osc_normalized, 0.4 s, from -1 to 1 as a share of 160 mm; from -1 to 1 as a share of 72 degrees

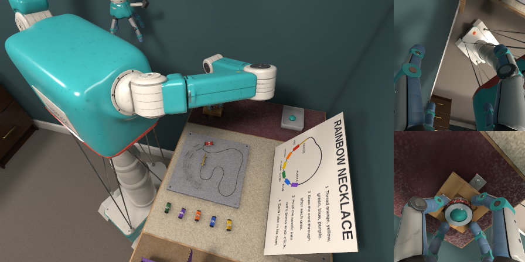R 414 -202 41, 0 0 -100, -30 95 0, 53, tips 0 -33 123, 33 0 123, 0 33 123, -33 0 123. L 268 112 343, 0 0 -100, 0 -100 0, 126, tips 0 73 123, 73 0 123, 0 -73 123, -73 0 123. Base. Camera -220 -668 841, 45 41 -79, 64 -76 -3

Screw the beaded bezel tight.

[0.000, -0.002, -0.002, -0.003, -0.005, 0.629, 0.16, 0.000, 0.000, 0.000, 0.000, 0.000, 0.000, 0.000, 0.000, 0.000, 0.000, 0.000, 0.000, 0.000, 0.000, 0.000, 0.000, 0.000, 0.000, -1.00, 0.000, 0.000, 0.000, 0.000, 0.000, 0.000, 0.000, 0.000, 0.000, 0.000, 0.000, 0.000, 0.000, 0.000, 0.000]
